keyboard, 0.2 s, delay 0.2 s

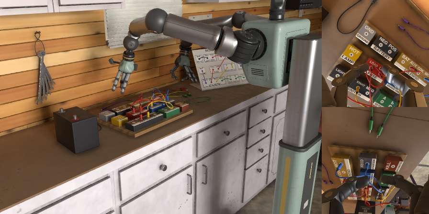R 96 490 1853, -21 95 -25, 84 4 -54, 20, tips 0 -20 129, 23 103 129, 0 18 130, -23 101 131. L -204 451 1629, -23 96 14, 20 -10 98, 25, tips 0 22 145, 23 -102 129, 0 -20 147, -23 -103 129. Base. Camera 658, -1 33 94, 100 2 0

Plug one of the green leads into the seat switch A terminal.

R> d9 f35 w9 i3 e1 l6 L> x1
